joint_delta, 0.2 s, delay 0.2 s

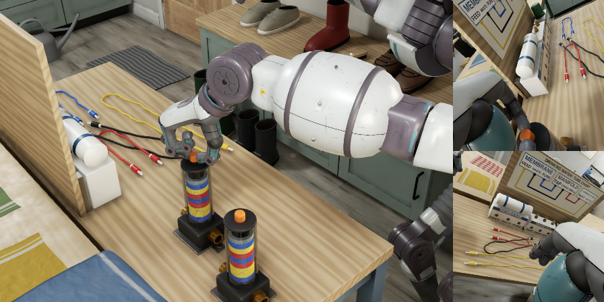R joints 151 87 -63 132 -83 107 -128, 450 -401 344, 0 0 -100, 99 -16 0, 119, tips 21 -14 152, 30 130 154, 6 130 155. L joints 143 29 -96 88 100 -57 10, 821 -50 196, 0 0 -100, -64 77 0, 5, tips 24 -38 133, 27 -71 135, 9 -56 78. Torso joints 319. Camera 1127 786 859, -34 -74 -59, -89 45 -5

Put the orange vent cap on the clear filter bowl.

Rt500500500i500500500 L497501499502496503502495t502494497i501507496m500500500
